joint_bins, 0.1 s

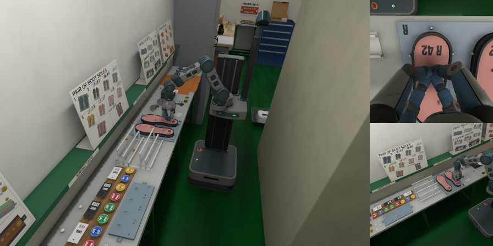R joints 15 49 24 104 1 52 -20, 390 -390 908, 0 0 -100, 71 -70 0, 0, tips 0 -8 159, 12 0 158, 0 9 158, -11 0 159. Torso joints 579. Base. Camera 1790 -31 1855, -81 -14 -56, -20 98 5

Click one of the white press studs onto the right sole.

128 128 128 128 128 128 128 0 128 130 126 124 128 125 128 124 125 131 128 125 128 128 128 128
